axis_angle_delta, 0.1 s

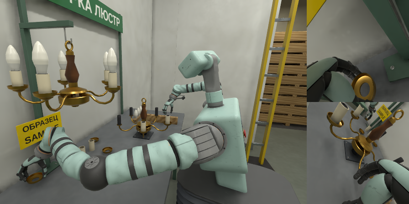R 462 -439 121, 0 0 -100, 50 87 0, 46, tips 13 10 105, 20 68 105, 5 68 106. L 707 413 39, 0 0 -100, -76 -65 0, 50, tips 12 -8 105, 20 -71 105, 5 -71 105. Base. Camera 38 679 498, 44 -87 -24, -89 -45 2

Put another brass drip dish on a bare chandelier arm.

right gripper: 4.6; thumb: 0.0 -0.1 0.0; index: 0.0 0.0 0.0; middle: 0.0 0.0 0.0
left position: -0.2 -0.1 0.1; rotation: 0.06 0.08 -1.00 0.5; gripper: 3.5; thumb: 0.0 -1.0 -0.1; index: -0.1 0.5 0.0; middle: 0.0 0.5 -0.1
base: 0.0 0.0 0.0
